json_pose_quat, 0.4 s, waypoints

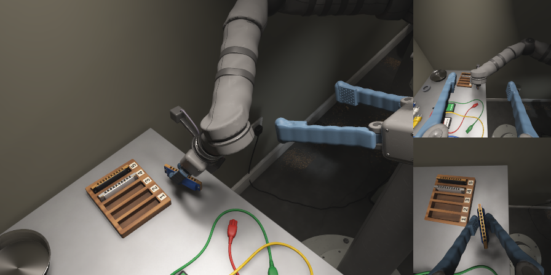R 609 -23 60, 38 -28 -88, -59 -80 0, 17. L 404 144 415, 60 -67 -44, -78 -61 -13, 124. Camera 581 521 805, -4 -66 -75, -100 7 -1
{"right": {"position": [0.609, -0.023, 0.060], "rotation": [0.075, 0.921, -0.303, 0.233], "gripper": 0.017}, "left": {"position": [0.404, 0.144, 0.415], "rotation": [0.180, 0.748, -0.402, 0.497], "gripper": 0.124}}

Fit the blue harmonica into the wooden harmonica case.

{"right": {"position": [0.639, -0.002, 0.087], "rotation": [0.022, 0.961, -0.117, 0.250], "gripper": 0.010}}
